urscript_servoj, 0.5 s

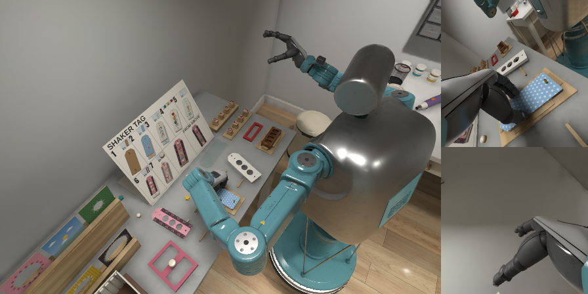R joints 85 9 -54 131 -7 -85 128, 502 58 422, 52 85 5, 80 -51 33, 96, tips 15 -12 123, 21 106 124, 4 106 125. L joints 99 113 -97 122 120 -62 -71, 317 412 29, 0 2 -100, -37 93 1, 41, tips 14 -17 125, 21 -72 125, 4 -74 126. Torso joints 180. Base. Camera -120 711 975, 50 -36 -79, -58 -82 0
servoj([1.4819, 0.1543, -0.9338, 2.2820, -0.1309, -1.4918, 2.2412]) # right
rq_move(0) # right
set_thumb([0.015, -0.012, 0.123]) # right
set_index([0.021, 0.106, 0.124]) # right
set_middle([0.004, 0.106, 0.125]) # right
servoj([1.7342, 1.9671, -1.6975, 2.1309, 2.0903, -1.0900, -1.2375]) # left
rq_move(147) # left
set_thumb([0.014, -0.017, 0.125]) # left
set_index([0.021, -0.072, 0.125]) # left
set_middle([0.004, -0.074, 0.126]) # left
set_torso([0.180])
set_base([0.000, 0.000, 0.0000])

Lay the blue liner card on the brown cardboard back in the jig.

servoj([1.7272, 1.9634, -1.7080, 2.1291, 2.0871, -1.0754, -1.2446]) # left
rq_move(185) # left
set_thumb([0.016, -0.031, 0.123]) # left
set_index([0.021, -0.064, 0.124]) # left
set_middle([0.004, -0.070, 0.125]) # left
